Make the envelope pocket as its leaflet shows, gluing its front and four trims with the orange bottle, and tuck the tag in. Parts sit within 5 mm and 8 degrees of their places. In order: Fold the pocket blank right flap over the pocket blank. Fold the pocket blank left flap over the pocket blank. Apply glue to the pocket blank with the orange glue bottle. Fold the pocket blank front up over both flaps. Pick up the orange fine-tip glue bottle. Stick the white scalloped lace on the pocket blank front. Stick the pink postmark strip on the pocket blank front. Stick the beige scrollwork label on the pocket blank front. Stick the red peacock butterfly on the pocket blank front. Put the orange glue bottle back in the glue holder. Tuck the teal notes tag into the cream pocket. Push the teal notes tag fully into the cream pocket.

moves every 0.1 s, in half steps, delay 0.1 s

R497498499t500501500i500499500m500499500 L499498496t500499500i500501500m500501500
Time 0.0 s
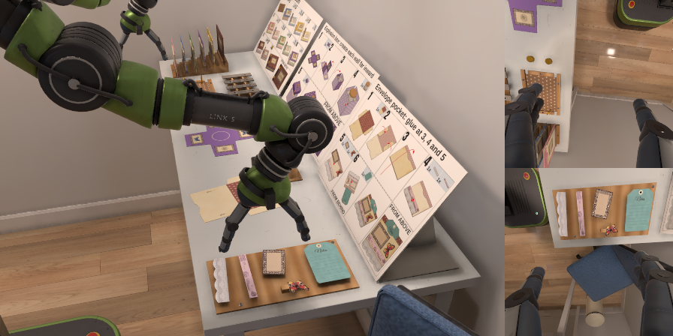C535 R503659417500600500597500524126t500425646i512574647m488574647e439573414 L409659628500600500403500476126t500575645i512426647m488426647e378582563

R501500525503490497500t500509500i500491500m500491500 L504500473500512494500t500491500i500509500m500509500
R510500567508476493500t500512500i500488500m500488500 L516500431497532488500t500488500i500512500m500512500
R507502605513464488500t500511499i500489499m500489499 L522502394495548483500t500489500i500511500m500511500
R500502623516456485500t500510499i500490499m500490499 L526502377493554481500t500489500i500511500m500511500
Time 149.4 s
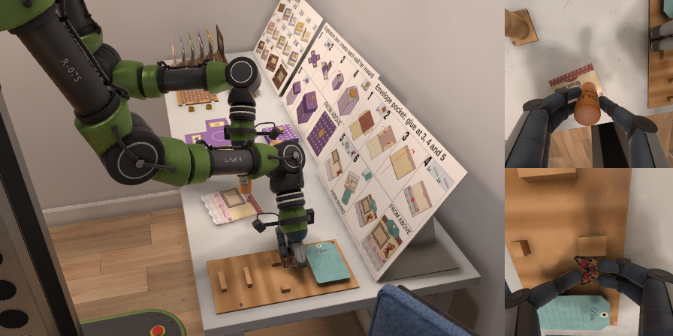C535 R519707450502600496475504597020t500482629i512519630m488519630e446617429 L493680495501600500491500400021t500520645i512482646m488482646e408621520

R497474499503500501500
R497460499507500501500
R497460497507500501500
R497474499
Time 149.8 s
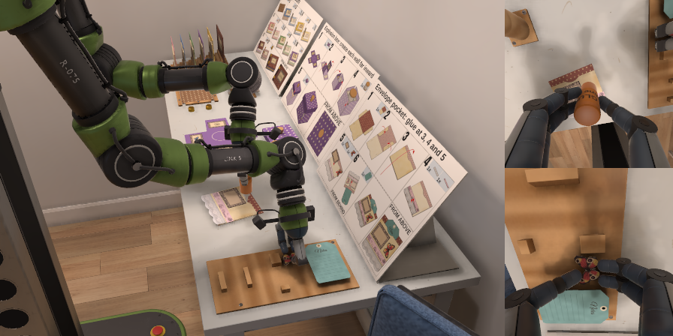C535 R519703450501600498475502597020t500482629i512519631m488519631e443618427 L493680495501600499491500400021t500520645i512482646m488482646e408621520

R497488499503500501500
hold
hold
hold
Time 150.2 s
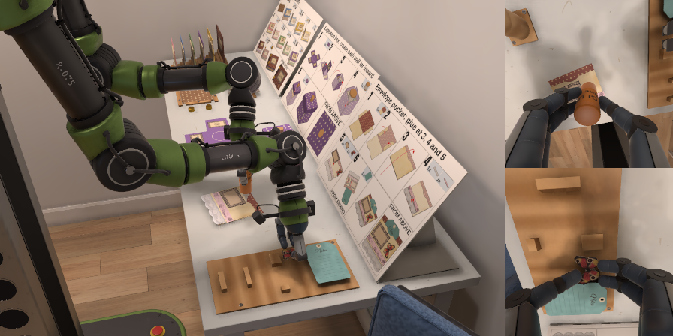C535 R519700449500600500475500597020t500482629i512519631m488519631e442618426 L493680495501600500491500400021t500520645i512482646m488482646e408621520

L499514498
L499530498
L497536499
L498530501
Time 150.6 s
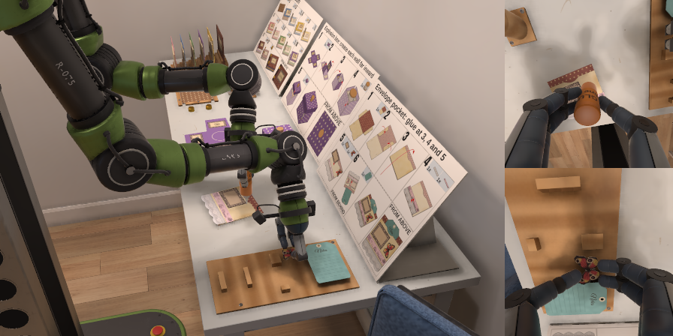C535 R519700449500600500475500597020t500482629i512519631m488519631e442618426 L493683495501600500491500400021t500520645i512482646m488482646e408621520

L498518501
L497508499
L492500497
L487498494
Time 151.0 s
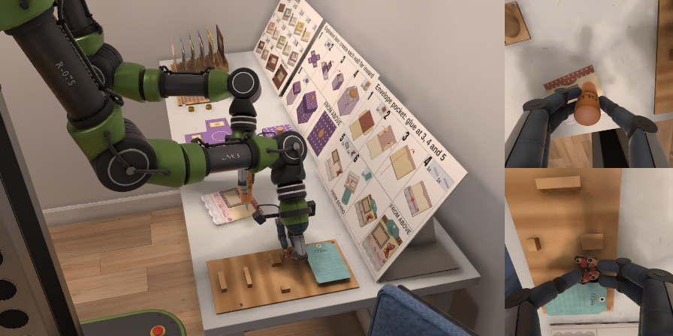C535 R519700450500600500475500597020t500482629i512519631m488519631e442618426 L493686495501600500491500400021t500520645i512482646m488482646e408621520

L483498494
L483498494
L483498494
L483500494
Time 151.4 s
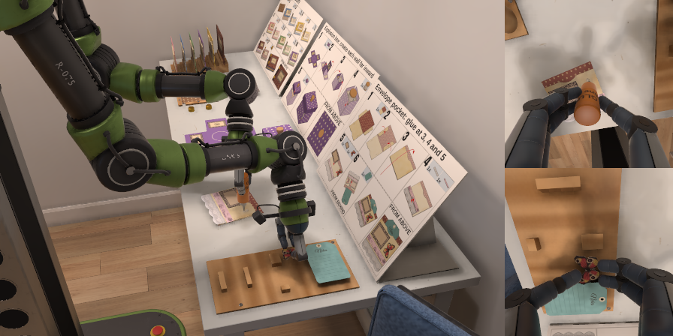C535 R519700449500600500475500597020t500482629i512519631m488519631e442618426 L490686494501600500491500400021t500520645i512482646m488482646e405621520

L483500494
L483498494
L483498494
L484498493
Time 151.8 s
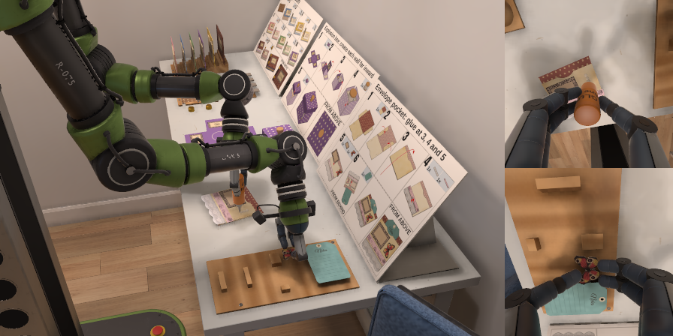C535 R519700450500600500475500597020t500482629i512519631m488519631e442618426 L487686493501600500491500400021t500520645i512482646m488482646e403622521

L487500494
L492496497
L497484499
L500470500
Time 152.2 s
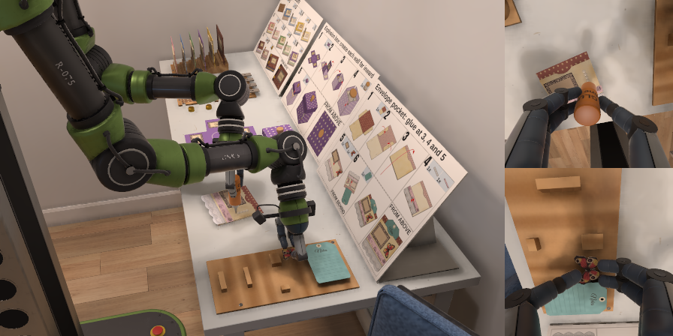C535 R519700450500600500475500597020t500482629i512519631m488519631e442618426 L486686492501600500491500400021t500520645i512482646m488482646e401622521

L498472501
hold
hold
hold
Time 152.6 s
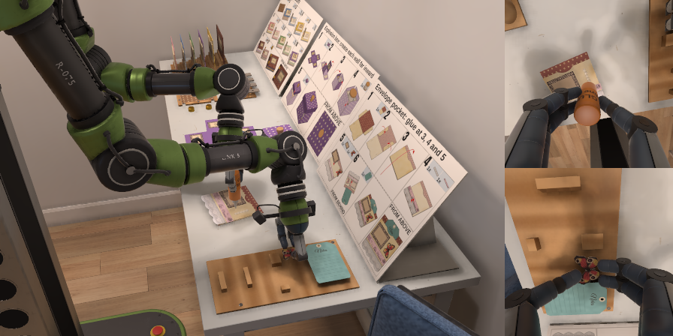C535 R519700450500600500475500597020t500482629i512519631m488519631e442618426 L486682492501600500491500400021t500520645i512482646m488482646e401622521

L511480532
R495496504 L522464566
R480472530500496500500 L533456594
R460446561500494500500 L533462603
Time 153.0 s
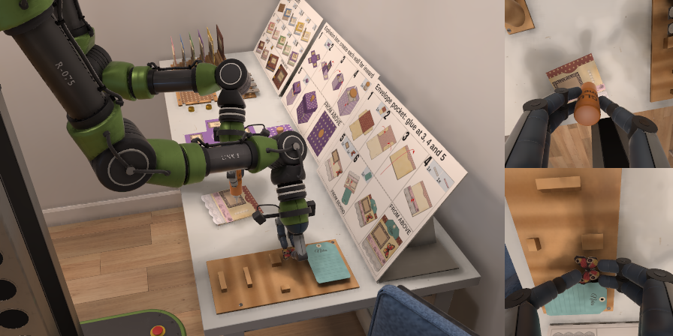C535 R518700450500600500475500597020t500482629i512519631m488519631e442618426 L488679499501600499491499400021t500520645i512482646m488482646e403622521

R442436588500490500500 L534470607
R432448600500488500500 L535476609
R428470606500488500500 L535486609501500502500
R428490611501488502500 L535492609
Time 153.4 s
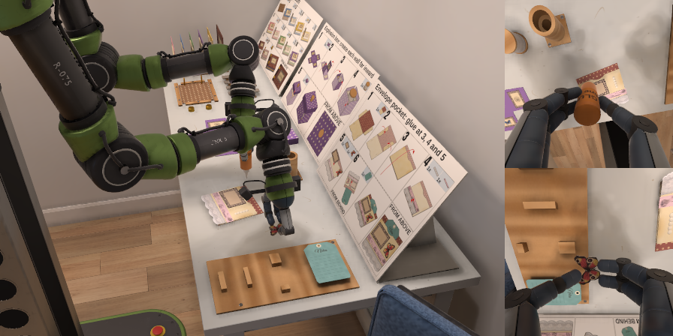C535 R509691465501600500469501595020t500482629i512519631m488519631e436619428 L494674517501600499491499400021t500520645i512482646m488482646e411621524

R428510611501488502500 L535504609
R429530608501488502500 L534512601
R432552600501488502500 L522512571
R441564588501490502500 L510506535
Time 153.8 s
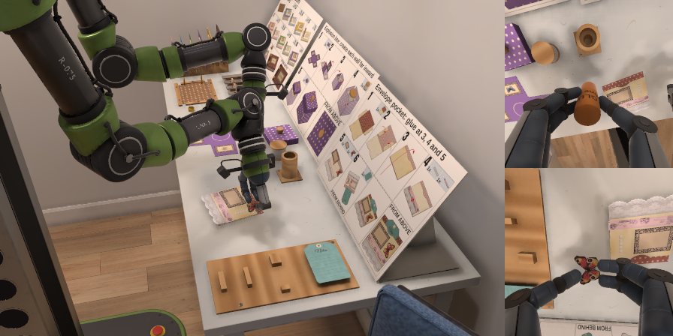C535 R496693484501600499462501593020t500482629i512519631m488519631e437618436 L500675536500600499491499400021t500520645i512482646m488482646e420618529

R460550557 Lt500485495i500513495m500513495
R478526526
hold
hold
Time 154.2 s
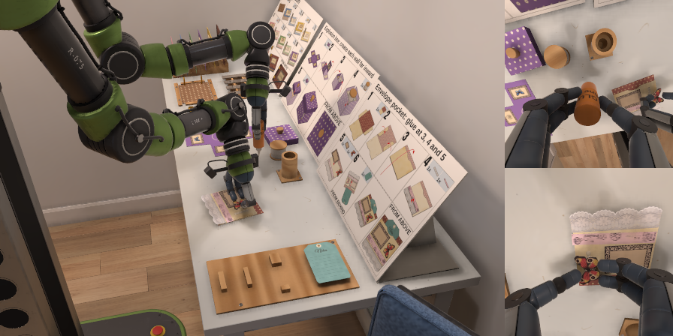C535 R490701494500600499459501591020t500482629i512519631m488519631e438616442 L501675539500600499491499400021t500520645i512482646m488482646e420618530

hold
hold
R499498498
R499506498t500503499i500497498m500497498
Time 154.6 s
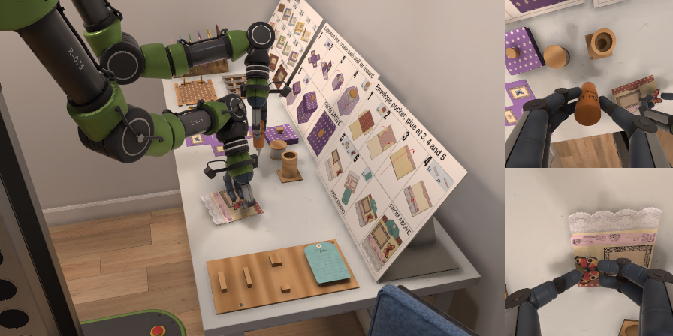C535 R490701494500600500459500591020t500482629i512519631m488519631e438616442 L501675539500600499491499400021t500520645i512482646m488482646e420618530

R500518500
R498528501502500499500
R498528501
R497522499
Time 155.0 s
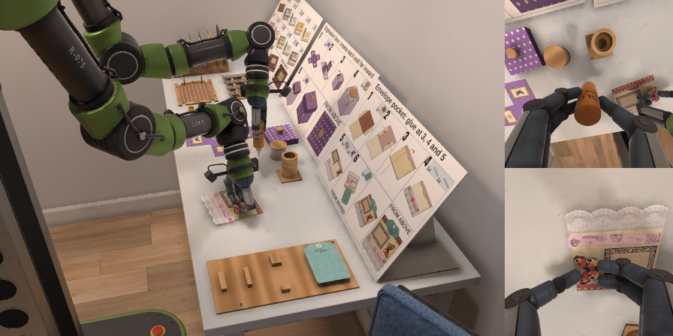C535 R490705494500600500459500591020t500482630i512519630m488519630e439615443 L501675539500600499491499400021t500520645i512482646m488482646e420618530

R499516498
hold
R499504498
hold
